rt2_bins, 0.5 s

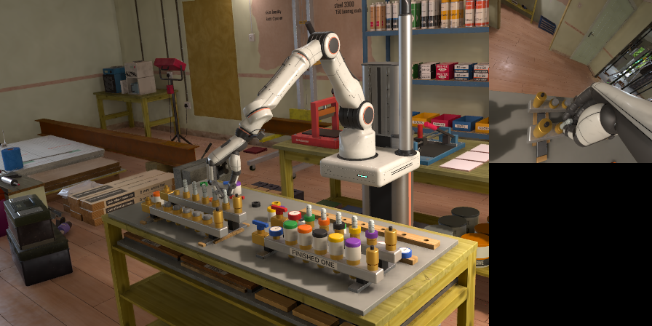R 749 -70 154, 2 1 -100, 82 -57 1, 0, tips 20 57 176, 34 85 178, 8 70 174, -14 61 79, -32 60 72. Base. Camera 1916 1269 742, -66 -70 -27, -71 70 -8

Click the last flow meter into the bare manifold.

0 128 128 127 128 128 128 222 129 118 128 128 134 128 128 140 130 128 125 132 128 126 131 128 128 128
